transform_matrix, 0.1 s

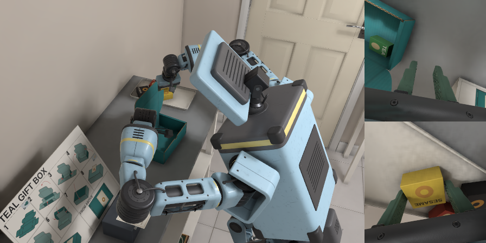R 644 -315 889, 24 -20 -95, 62 79 -1, 67. L 461 181 981, 14 -20 -97, -23 95 -23, 30. Base. Camera -81 1048 1975, 32 -70 -63, -89 -45 5
right matrix: -0.748 0.617 0.244 0.644 0.583 0.787 -0.201 -0.315 -0.316 -0.008 -0.949 0.889; gripper: 0.067
left matrix: -0.963 -0.229 0.141 0.461 -0.255 0.946 -0.202 0.181 -0.088 -0.230 -0.969 0.981; gripper: 0.030
base: 0.000 0.000 0.000

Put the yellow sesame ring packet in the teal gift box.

right matrix: -0.749 0.616 0.244 0.643 0.583 0.787 -0.200 -0.315 -0.316 -0.007 -0.949 0.889; gripper: 0.064
left matrix: -0.963 -0.229 0.141 0.461 -0.254 0.946 -0.201 0.181 -0.087 -0.229 -0.969 0.981
